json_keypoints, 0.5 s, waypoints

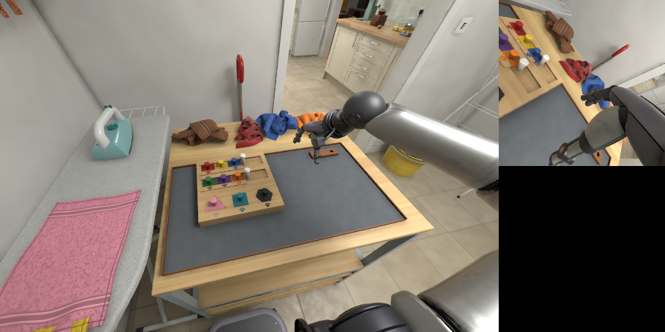R 482 -268 1046, 0 0 -100, 98 18 0, 81, tips 13 -10 103, 20 89 104, 5 90 105, -8 33 57. Base. Head -12 47. Camera 128 -19 1402, 67 -15 -73, -21 -98 0
{"arm": {"points": [482.1, -268.3, 1165.7, 432.9, -276.8, 1045.6, 531.9, -259.1, 1045.9], "thumb": [12.6, -10.4, 103.2], "index": [19.7, 88.9, 104.3], "middle": [5.2, 89.7, 105.5], "ring": [-8.3, 33.2, 57.0]}, "base": [0.0, 0.0, 0.000], "head": [-0.216, 0.816]}

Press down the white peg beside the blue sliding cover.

{"arm": {"points": [514.3, -229.2, 1166.4, 479.7, -237.4, 1046.4, 548.7, -222.0, 1046.3], "thumb": [12.7, 10.6, 104.5], "index": [19.6, 69.1, 105.6], "middle": [5.2, 72.4, 105.5], "ring": [-8.5, 32.9, 56.4]}, "base": [0.0, -0.2, 0.000]}
